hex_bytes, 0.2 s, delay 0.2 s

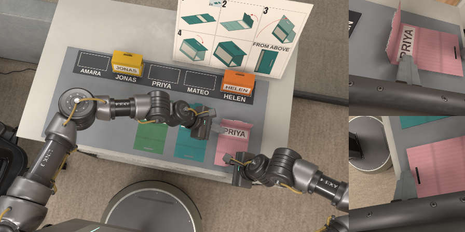R 176 1076 58, -33 94 6, 19 0 98, 0. L 153 1078 199, 76 63 -15, -19 0 -98, 0. Base. Camera 1879, -1 97 23, 100 1 0

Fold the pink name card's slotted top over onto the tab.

856851717800800800FFD800800800800800800FF3800800800
